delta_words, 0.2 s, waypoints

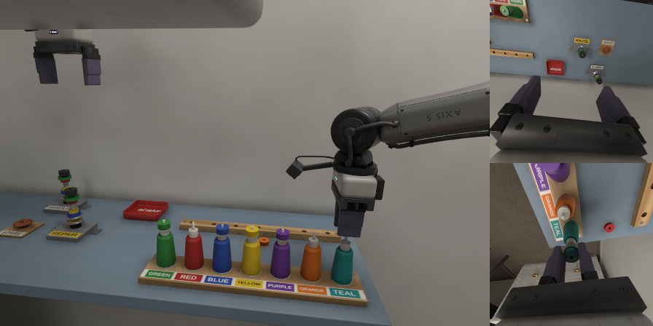R 190 250 490, 0 100 0, 12 0 99, 25. L -365 10 654, 0 100 0, -98 0 20, 94. Base. Camera 378, 1 27 96, 100 -2 0

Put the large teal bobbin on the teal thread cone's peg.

R down 8 close 6 L right 0 B500500500
